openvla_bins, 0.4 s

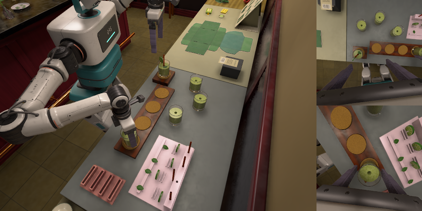R -130 136 788, 3 64 77, 46 68 -58, 91. L -4 -311 860, 3 64 77, -22 75 -62, 128. Camera 760, -3 -64 -77

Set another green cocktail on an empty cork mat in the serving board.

129 105 103 128 127 128 182 128 128 128 128 128 128 255
